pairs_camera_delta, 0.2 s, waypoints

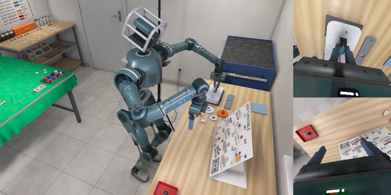R 248 115 1012, 3 79 61, 51 -54 67, 110. L 582 -95 1649, 9 80 60, 88 21 -42, 19. Base. Camera 1037, -3 -79 -61

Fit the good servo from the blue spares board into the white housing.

L: position x=+0 y=+6 z=+4 rotation rx=+0.1 ry=+0.0 rz=-0.1 grip=-19 | base forward=+0 left=+0 turn_left=+0.0
